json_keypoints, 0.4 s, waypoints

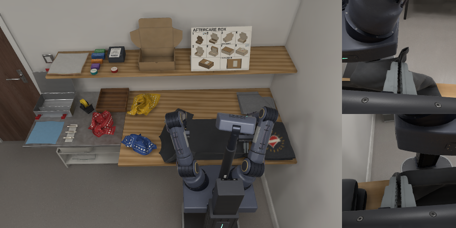R 280 -231 883, -77 1 -63, 1 100 0, 6. L 259 236 970, -77 1 -63, 1 100 0, 4. Base. Camera -720 259 2449, 66 3 -75, 1 -100 -3
{"right": {"points": [373.0, -231.8, 958.7, 280.0, -243.9, 882.7, 280.3, -218.3, 882.6]}, "left": {"points": [351.7, 234.6, 1046.5, 259.1, 247.5, 970.4, 258.9, 223.5, 970.4]}, "base": [0.0, 0.0, 0.000]}

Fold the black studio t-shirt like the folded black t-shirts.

{"right": {"points": [396.3, -232.9, 951.6, 301.5, -245.5, 877.8, 301.8, -218.2, 877.8]}, "left": {"points": [408.1, 235.3, 1034.8, 313.6, 246.6, 961.1, 313.4, 226.2, 961.1]}, "base": [0.1, 0.0, 0.000]}
